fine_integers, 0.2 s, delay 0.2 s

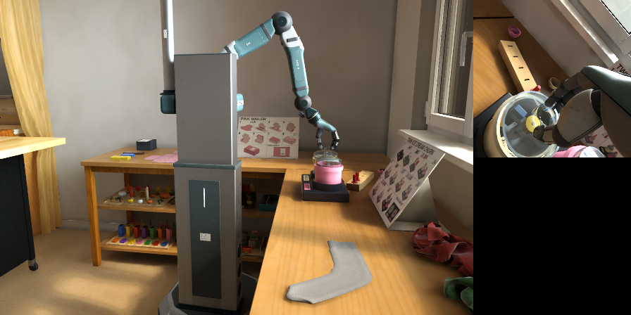R 187 -485 947, 2 -2 -100, 20 -98 2, 32, tips 15 21 124, 21 68 124, 4 67 124. Base. Camera -1556 -473 1224, 96 23 -19, 23 -97 -1
18701,-48477,94693,31038,3170,291,3166,1501,2131,12423,2053,6847,12449,381,6747,12370,0,0,0

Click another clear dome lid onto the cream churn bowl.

18681,-48339,92862,31159,3180,275,1675,1648,4789,11711,2001,5314,12019,449,5900,12246,2,0,1
